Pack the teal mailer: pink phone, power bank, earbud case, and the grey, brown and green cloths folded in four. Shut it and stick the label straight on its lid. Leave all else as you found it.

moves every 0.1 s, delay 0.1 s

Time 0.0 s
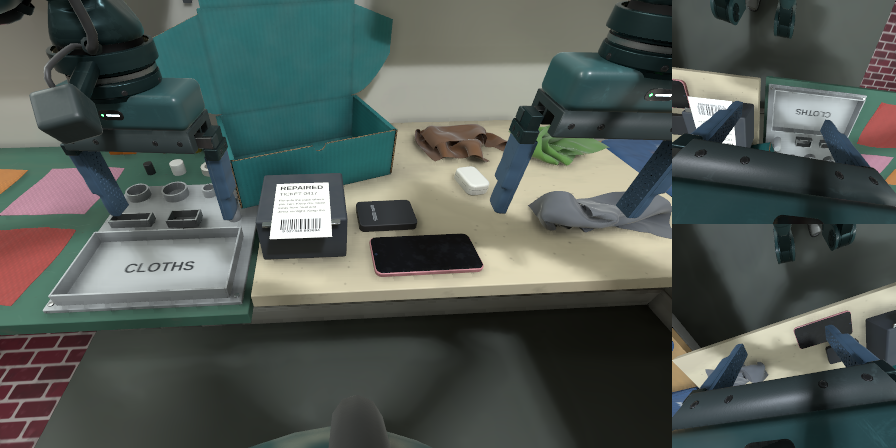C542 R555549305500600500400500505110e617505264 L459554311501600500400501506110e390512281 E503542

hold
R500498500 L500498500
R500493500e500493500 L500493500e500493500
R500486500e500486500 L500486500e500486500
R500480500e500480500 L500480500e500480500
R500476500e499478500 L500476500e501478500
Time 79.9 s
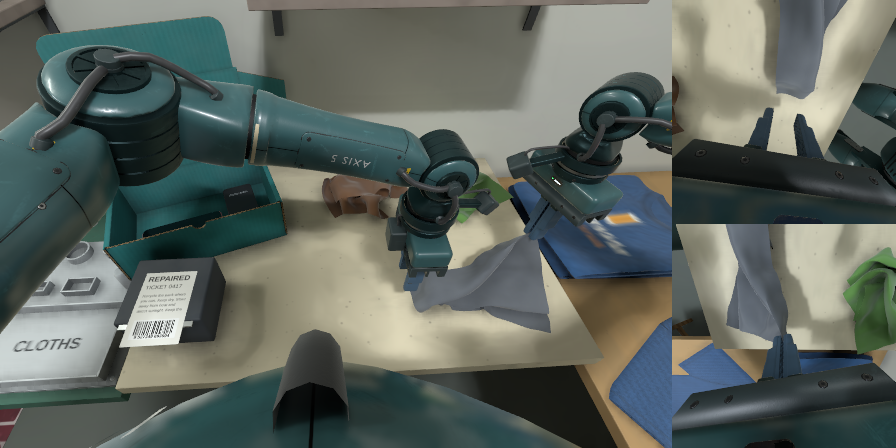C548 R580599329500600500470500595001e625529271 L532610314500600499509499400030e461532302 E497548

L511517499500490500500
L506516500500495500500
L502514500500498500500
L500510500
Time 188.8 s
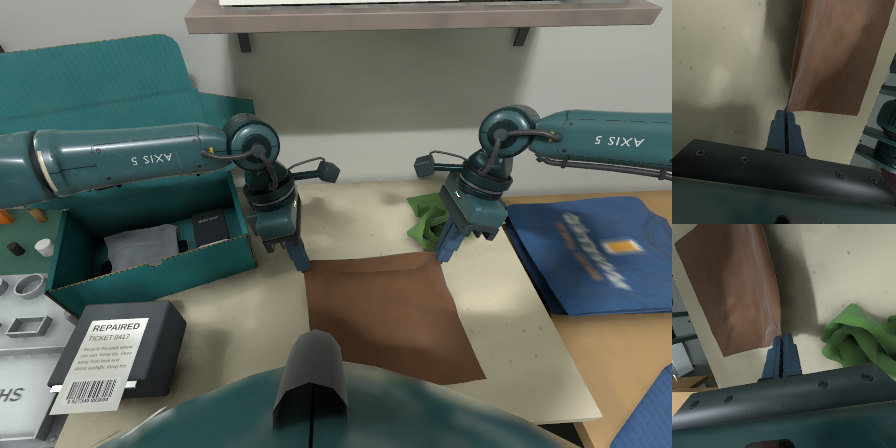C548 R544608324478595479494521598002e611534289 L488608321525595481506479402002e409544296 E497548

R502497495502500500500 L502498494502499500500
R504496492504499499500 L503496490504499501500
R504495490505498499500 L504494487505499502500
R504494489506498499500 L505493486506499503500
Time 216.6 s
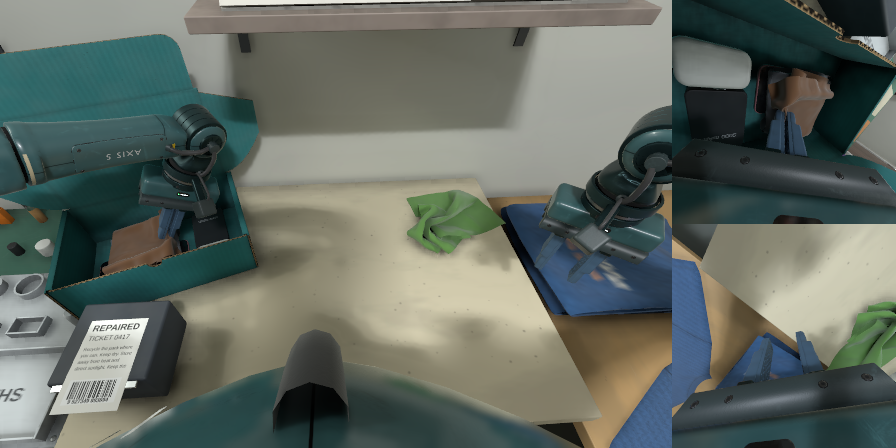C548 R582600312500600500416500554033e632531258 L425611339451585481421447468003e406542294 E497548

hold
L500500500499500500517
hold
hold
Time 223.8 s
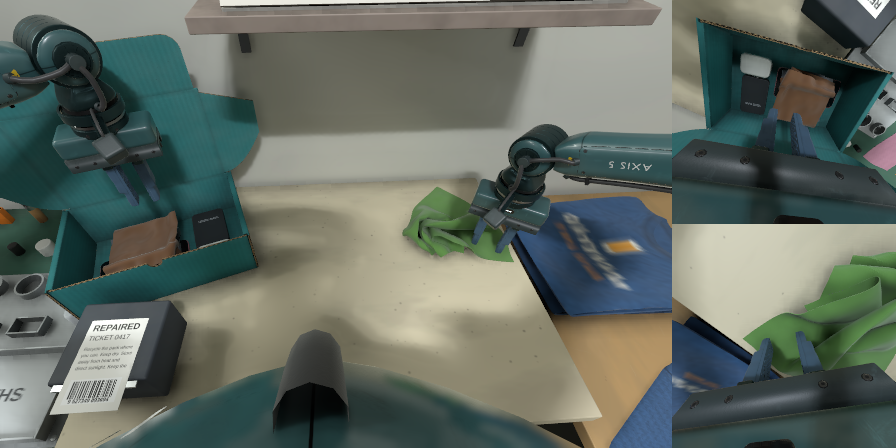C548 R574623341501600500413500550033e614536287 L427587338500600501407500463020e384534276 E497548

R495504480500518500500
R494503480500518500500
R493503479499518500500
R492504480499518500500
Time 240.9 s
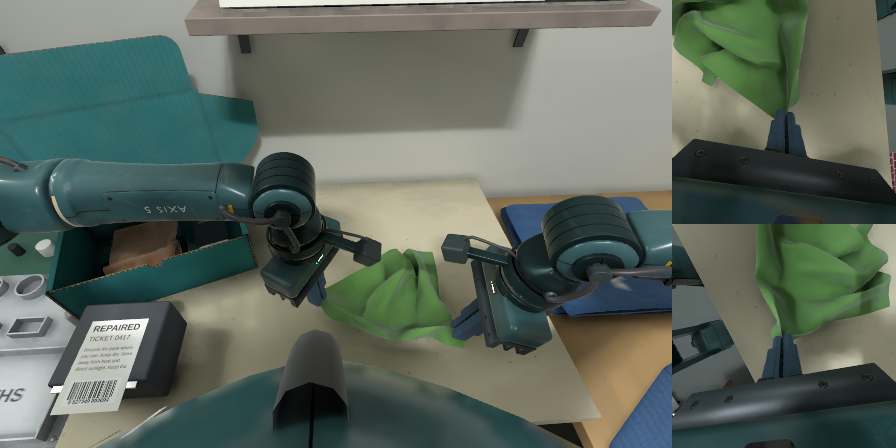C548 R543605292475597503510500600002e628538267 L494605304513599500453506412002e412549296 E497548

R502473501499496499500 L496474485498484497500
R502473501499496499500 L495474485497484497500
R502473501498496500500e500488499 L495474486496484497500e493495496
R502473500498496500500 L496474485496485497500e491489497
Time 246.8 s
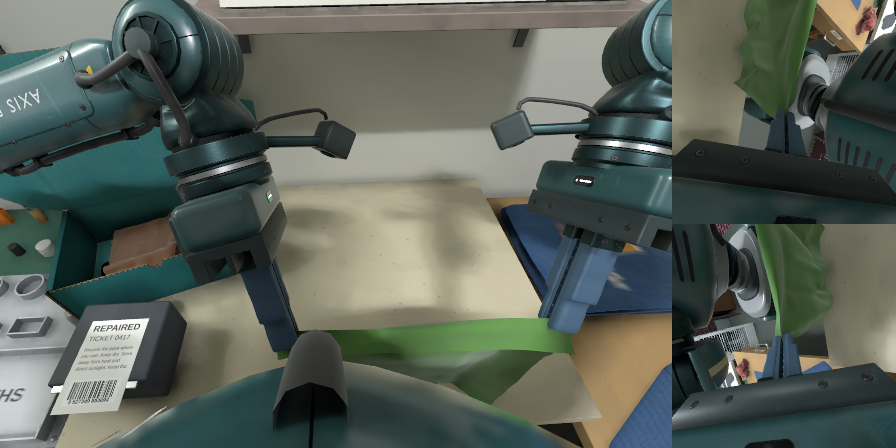C548 R547563272479578442496559581002e626528271 L492563269527578444505441419002e405542293 E497548

R501502483494500499500 L501502482494500499500
R501503484495500499500 L501503484495500500500
R501505485495500500500 L501504485495500500500
R501507487495500500500 L501506487496500500500
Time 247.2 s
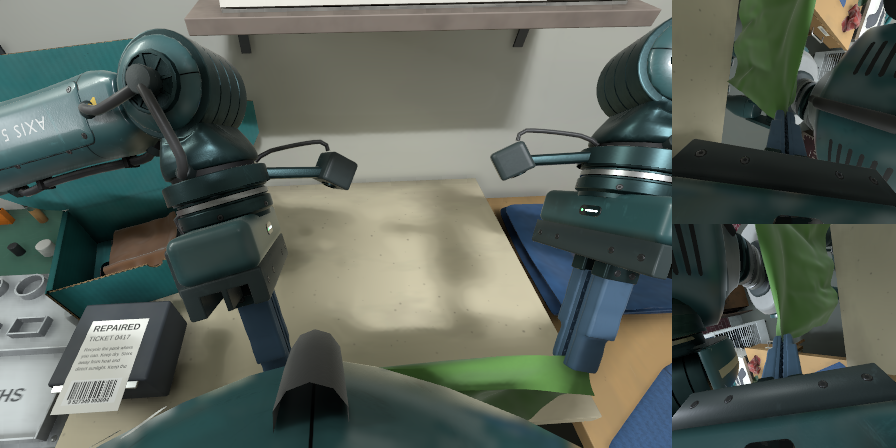C548 R548564265480574436496565576002e627529269 L492564262528573438505435425002e405545293 E497548

R501509490496500500500 L500509489496500500500
R501513493e502500496 L500513492
R501516495499500500500e500502498 L500516495498500500500
R501519497 L500519497
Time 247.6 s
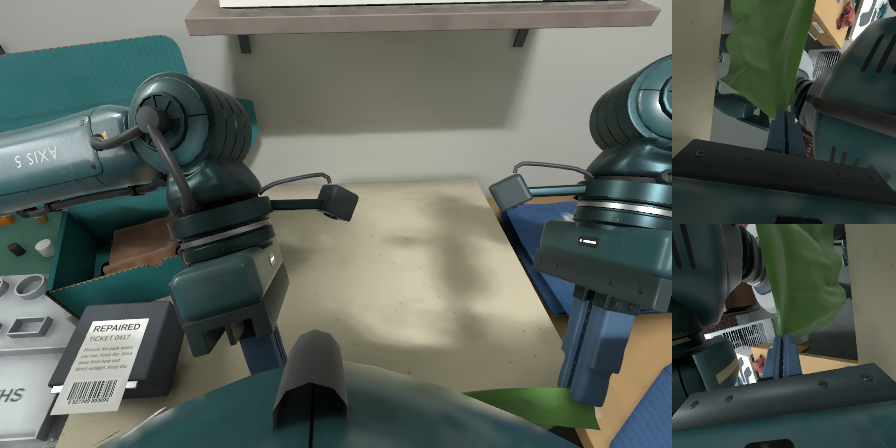C548 R548568261480571432496569572002e627530268 L492568258528570435505431428002e404548292 E497548

R500521498 L500521499
R500522500 L500522499
R500522500 L499522500
R500523500 L499523500
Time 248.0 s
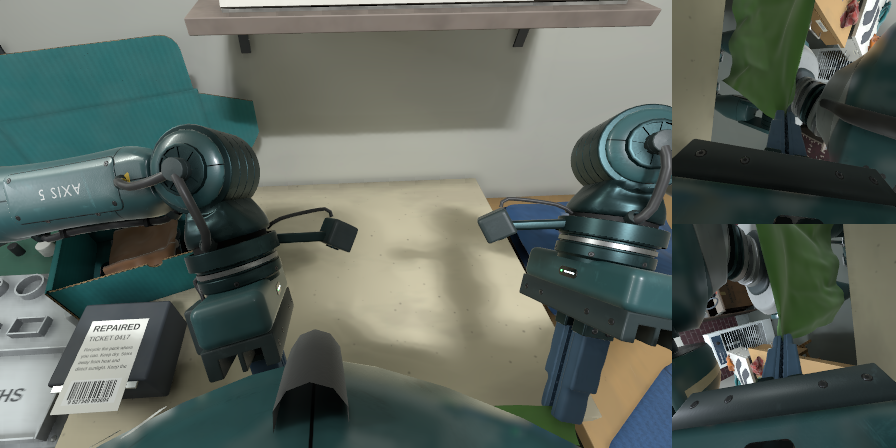C548 R548577260480570432496569572002e627534268 L493577257528570434505431428002e403554290 E497548

R501523500 L500523500
R501522500 L500522500
R501522500 L500522500
R500522500 L499521500
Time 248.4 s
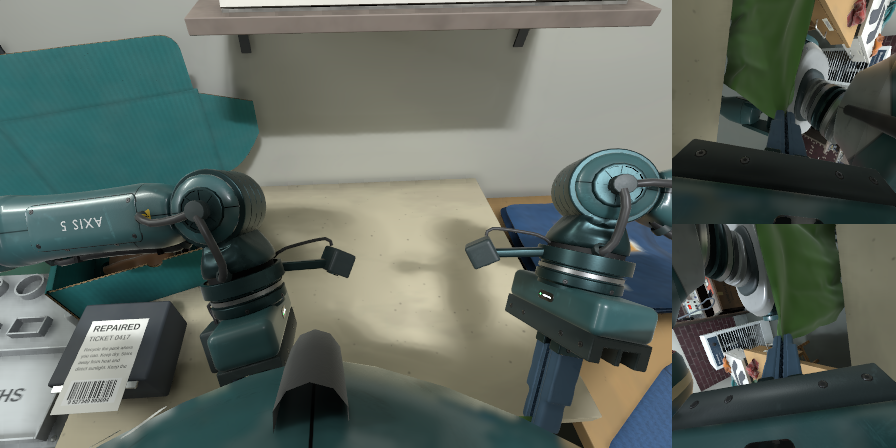C548 R548587260480570432496569572002e627537268 L493587257528570434505431428002e402559288 E497548

R500520500 L499520499
R500515500 L500515500
R501510500 L500510500
R501505500 L500505500
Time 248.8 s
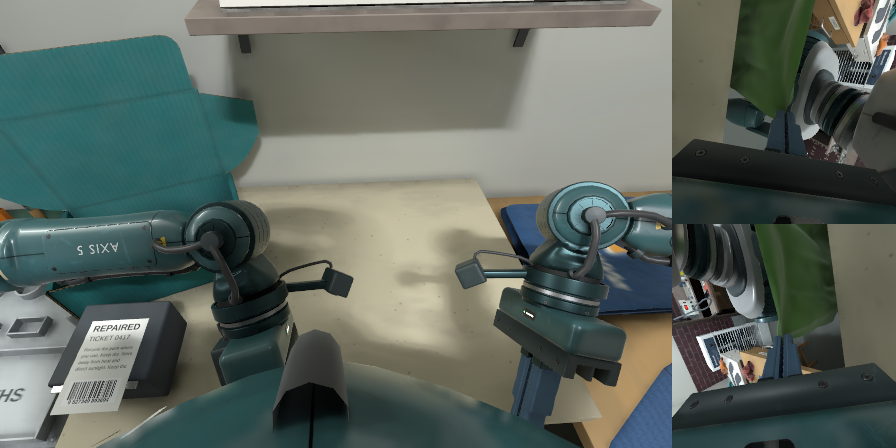C548 R548594260480570432496569572002e627539269 L493594257528570434505431428002e402562286 E497548

hold
hold
hold
hold
hold
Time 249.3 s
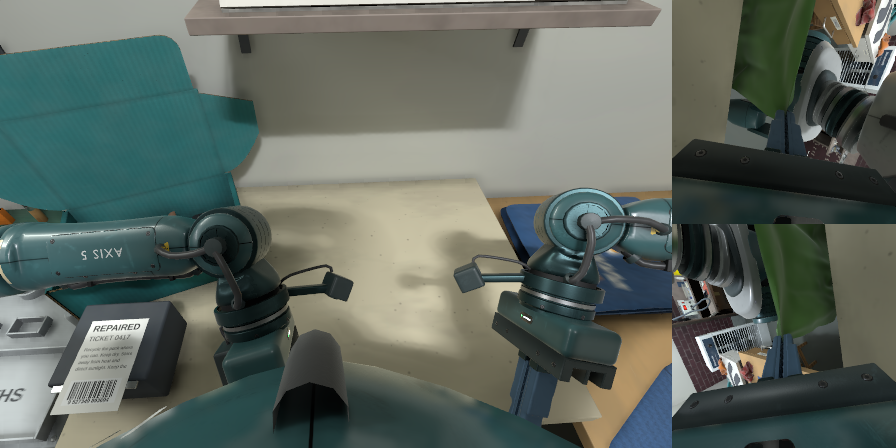C548 R548595260480570432496569572002e627539269 L493595257528570434505431428002e402562286 E497548

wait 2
R500501503 L499501503
R500503507501500500500 L499503507501500500500
R499506511502500500500e496498507 L499506511503500500500e499497501
R499509514503500500500 L499508514504501500500e500496502
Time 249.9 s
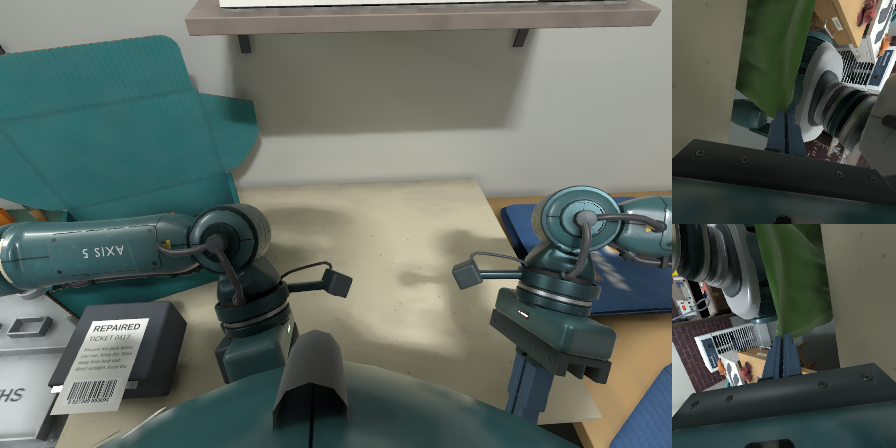C548 R548596262480571433496568573002e626539270 L492596259528571436505432427002e402562286 E497548

R499509516504500500500 L499510516504500500500e500497501
R499509517504500500500 L499510516503500500500
R499509517504499500500 L499509516504500500500
R499510517504500500500 L498509517504500500500
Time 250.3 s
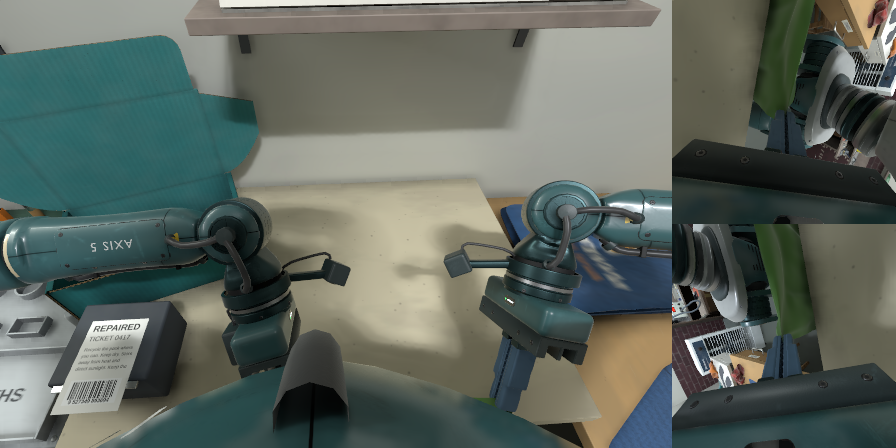C548 R547600269480575436496564577002e624540274 L492600266528574439504436423002e402561287 E497548

R499509517504500500500 L499509517504500500500
R499508516504500500500 L499508517504500501500
R499507517504500500500 L499507517504501501500
R499506518504500500500 L499506518504500500500
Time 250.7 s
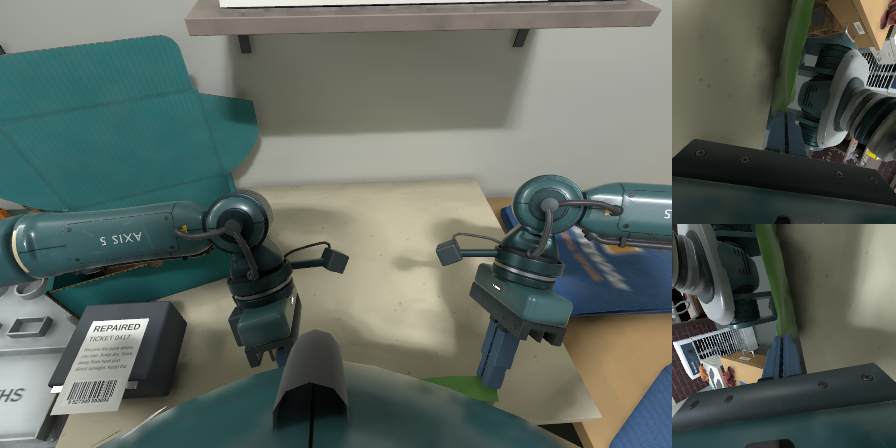C548 R547603275480578440496560580002e623540276 L492603272528578443505440420002e403561287 E497548

R499505518504500500500 L499505518505500500500
R499503518505500501500 L498503518505500500500
R499502519505500501500 L499502518505500500500
R499502519505500500500 L499502519505500500500
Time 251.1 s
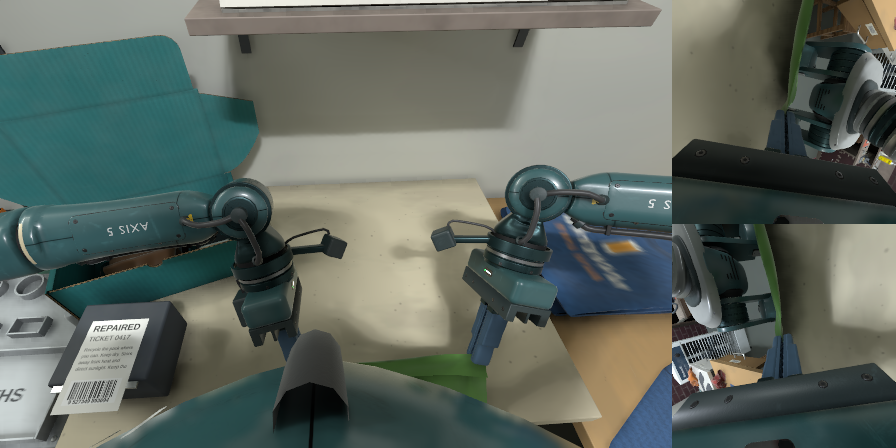C548 R546605284479581446495554584002e621540278 L491605280528581449505446416002e403560288 E497548

R499502519505500500500 L499502520505500501500
R499502519505500500500 L498502520505500501500
R499501519505500500500 L499501519505500500500
R499501519505500500500 L499501519505500500500
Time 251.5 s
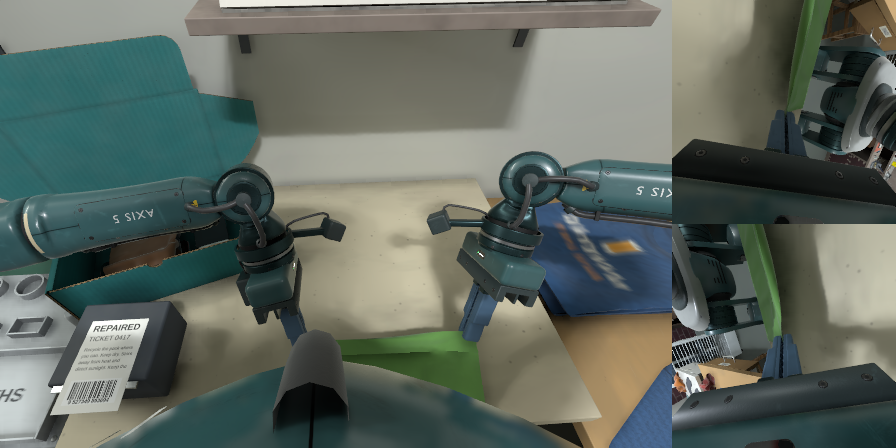C548 R546606292479585452495549587002e619540281 L491606288527585455505452412002e404558289 E497548

R499501519505500500500e497496505 L499501519505500500500
R499502519505500500500e497496505 L499502519505500501500
R499502519505500500500e495497506 L498502519505500501500
R498501519505500501500 L499501519505500500500
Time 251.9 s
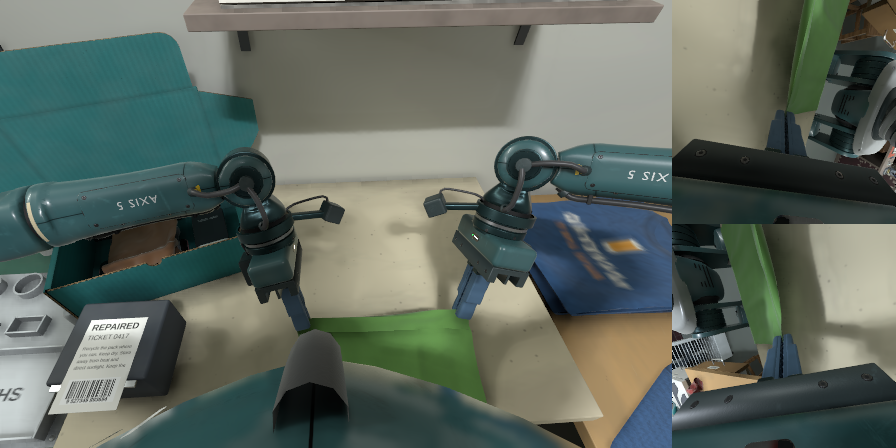C548 R545606300479588458495542590002e617539283 L490606296526588461505458409002e405557291 E497548

R499502519505500501500 L499502519505500500500
R499502519505500500500 L499502519505500500500
R499501519505500500500 L498501519505500500500
R499501519506500500500 L498501519505500500500
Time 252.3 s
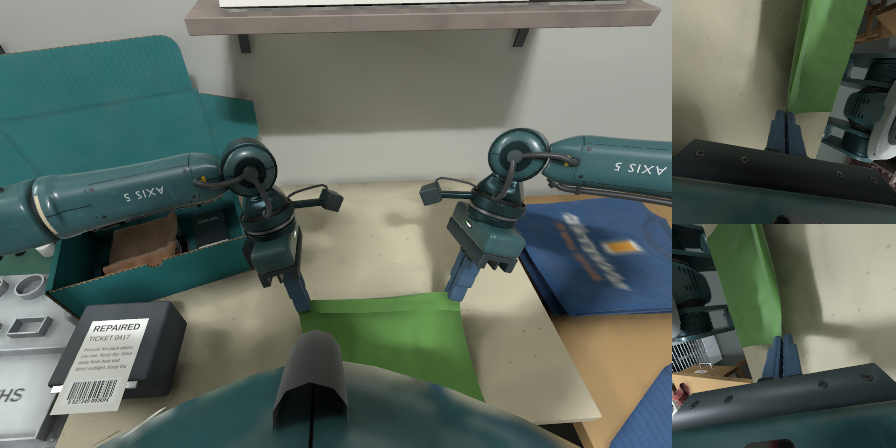C548 R545607308478591464495536593002e616539285 L490607304527591467505465407002e406556291 E497548

R499502519506500500500 L499501519505500501500
R499502520505500500500 L499501519505500501500
R499501520505500500500 L499502520506500500500
R499501519505500500500 L499502520506500500500
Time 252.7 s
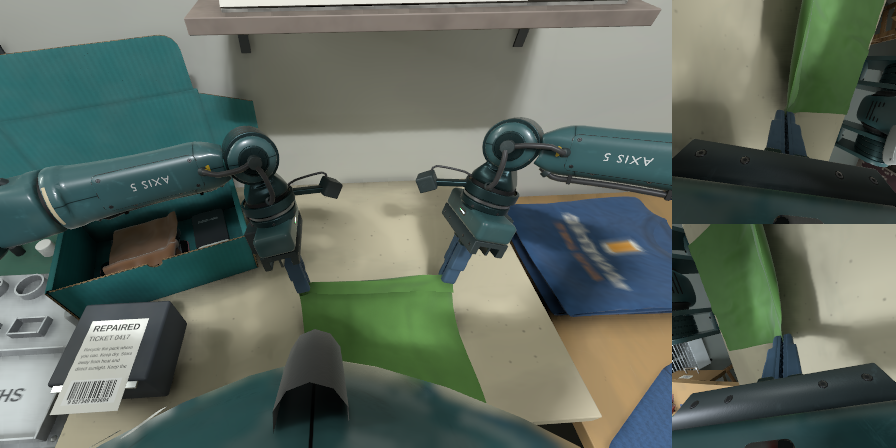C548 R544608316478593471494529596002e614539287 L489608312526593474505472404002e408555293 E497548

R499501518505500500500 L499501519505500500500
R499502518505500501500 L499501518504500500500
R499501515504500501500 L499501515504500500500
R500500510 L500500510
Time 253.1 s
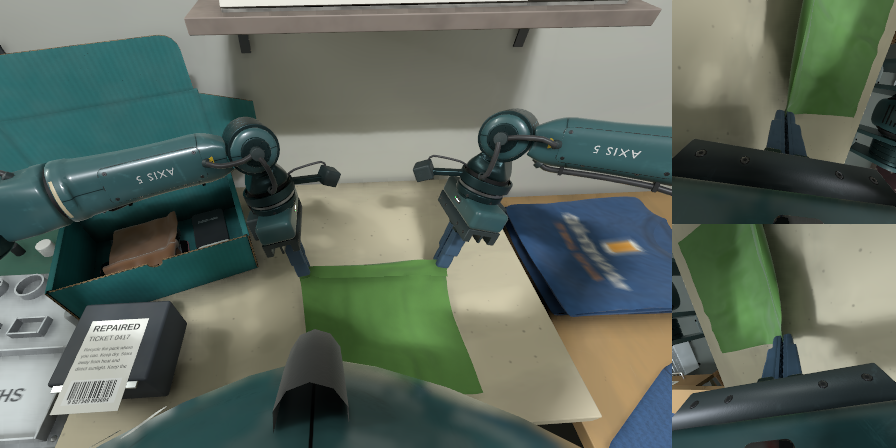C548 R544609322477594476494523597002e612539288 L489608319526594479505477403002e409554293 E497548

R500500505501500500500 L500500505
L500500501501500500500
hold
hold
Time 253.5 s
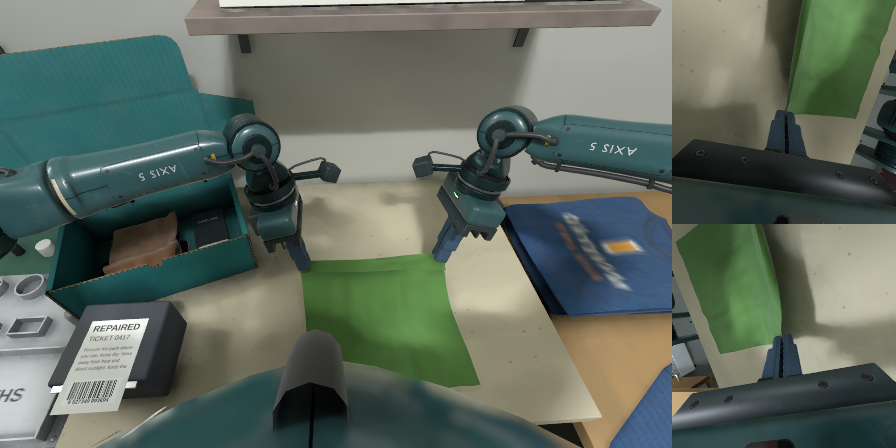C548 R544609324477595478494522597002e612540289 L489608321526595481505479402002e409554294 E497548

hold
R501499497502500499500 L500499497501500501500
R501497494503500499500 L501498493502499501500
R502496491504499499500 L503496489504499502500
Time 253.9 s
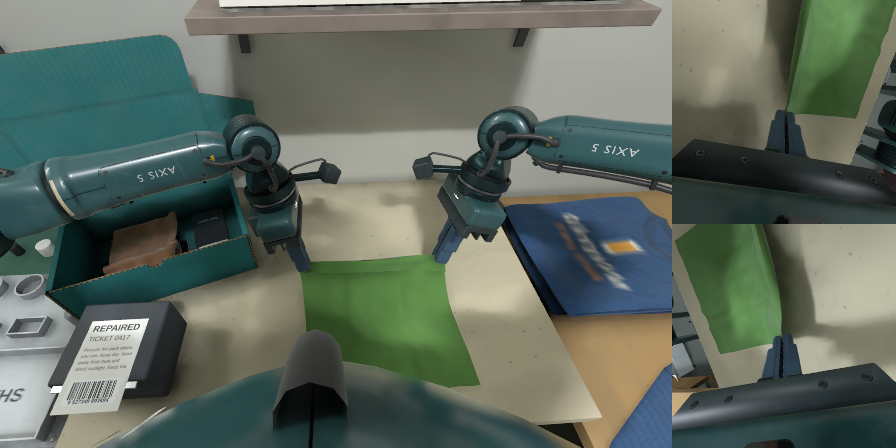C548 R544608323478595480494519598002e613539288 L489608320525595483506481402002e409554293 E497548

R503495489505499499500 L503494487505499502500
R504495487506499498500 L504494485505499503500
R503494487506499498500 L504494485505499503500
R503494487506499499500 L504494485505500503500
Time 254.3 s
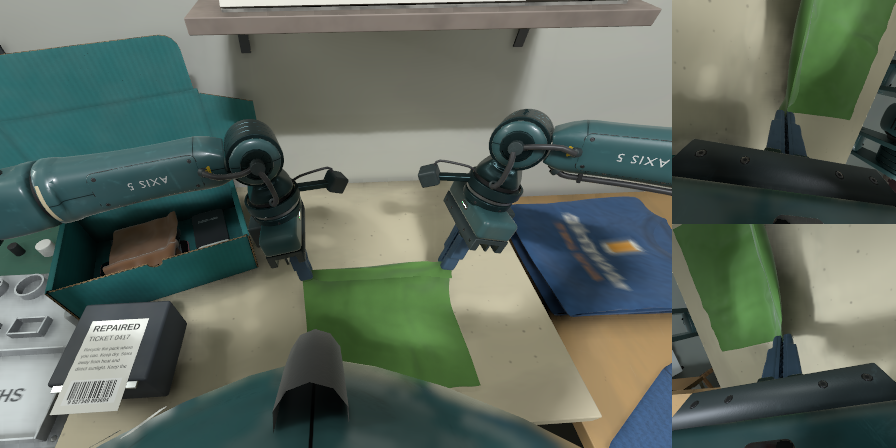C548 R545606318480597487493512599002e617537284 L491606314522597490508488401002e408552294 E497548

R503494487506499499500 L503493485505500502500
R504494487506499498500e508493489 L503494485505499502500e500491502
R503495487505498498500 L503495485505499502500e500492502
R502497487504499498500 L503496486505499502500
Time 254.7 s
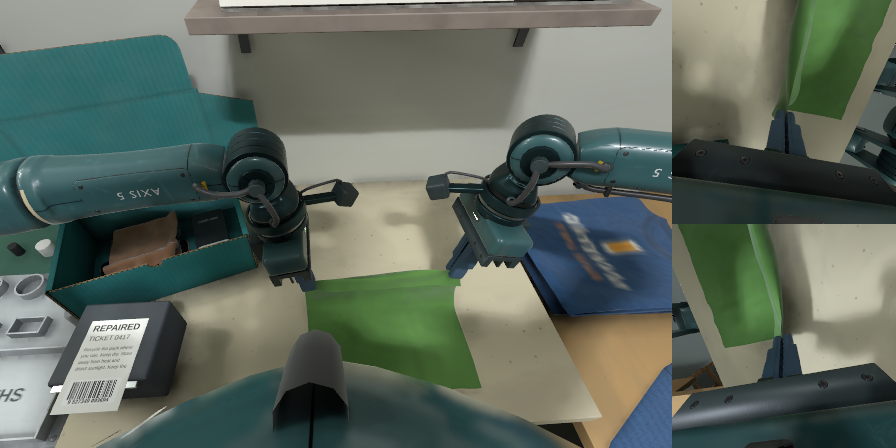C548 R546603313482598495491503600002e620535279 L492603308519598498509496400002e408549294 E497548

R502500487503499499500 L503499486504499502500
R502503486502500498500 L503503486502500503500
R502506486501500498500 L502505486
R502508486501500498500 L502507486500500502500
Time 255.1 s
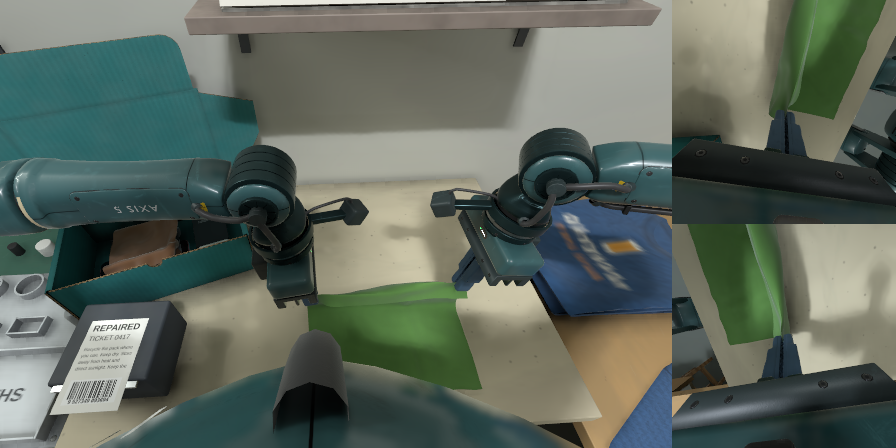C548 R547604308484599498491500600002e622535277 L493603302516599501509500400002e409549295 E497548

R502508487501500498500 L501508486
R501508486500500498500 L501508486500500502500
R501508486500500498500 L501508486500500502500
R502508486500500498500 L502508486499500502500
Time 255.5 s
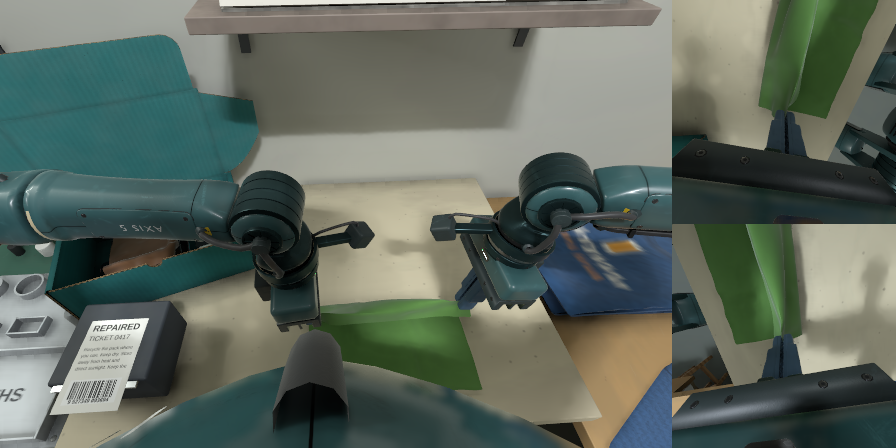C548 R548607302487599499491500600002e623536276 L493607297513599501510500400002e411550295 E497548

R502508487500500498500 L502508486499500502500
R502508487500500498500 L501508486500500502500
R501508486500500498500 L501508486500500502500
R501508486500500498500 L501508487500500502500
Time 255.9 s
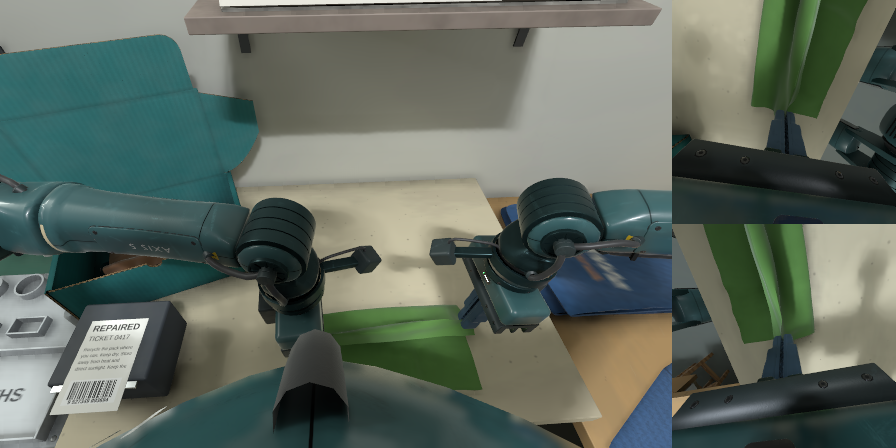C548 R548611295490600499491500600002e624538275 L494610290510599501510500400002e414553296 E497548

R501509486500500498500 L502508486500500502500
R501509486500500498500 L502508486500500502500
R501508487501500498500 L501508487500500502500
R502507488 L501507488500500502500
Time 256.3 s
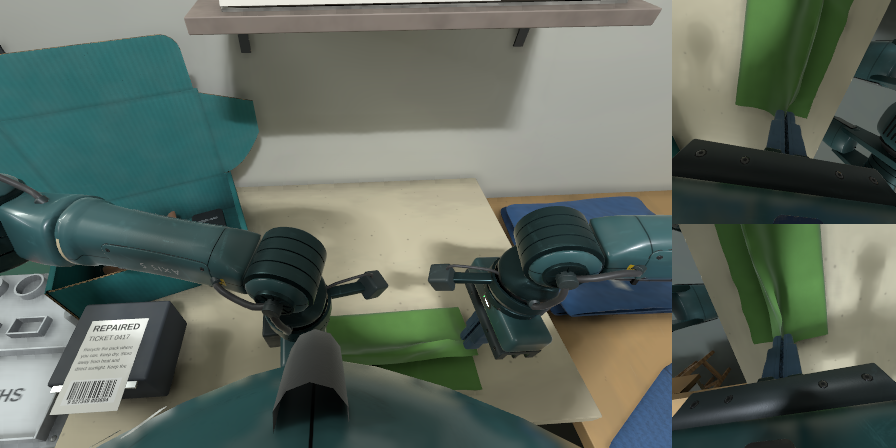C548 R549614290493600500491500600002e624540274 L495614284507600501510500400002e417556296 E497548

R501507488500500498500 L501507488500500502500
R501507492500500498500 L501507491
R500507496500500498500e497499506 L500507495500500502500
R500507499500500498500e497500506 L500506500
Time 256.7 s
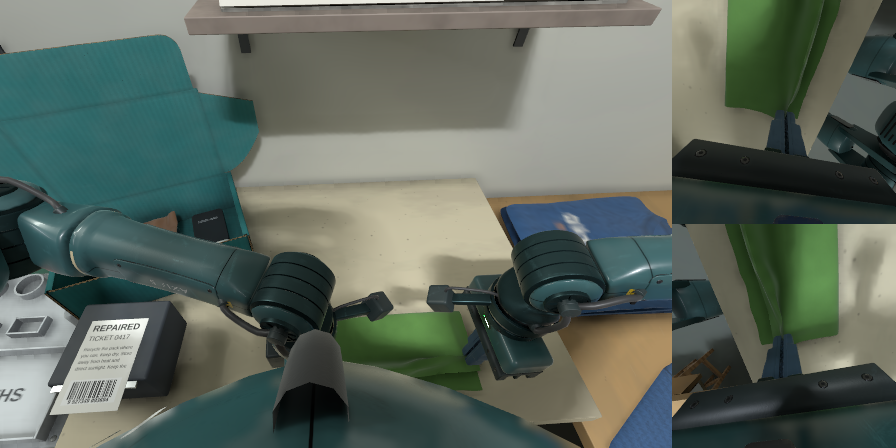C548 R549617286495600500491500600002e623541275 L495617281505600501510500400002e419558297 E497548

R500506502500500498500 L500506503499500502500
R500505504500500498500 L500506504499500502500
R500505505 L499506504
R500506504500500498500 L499505504500500501500
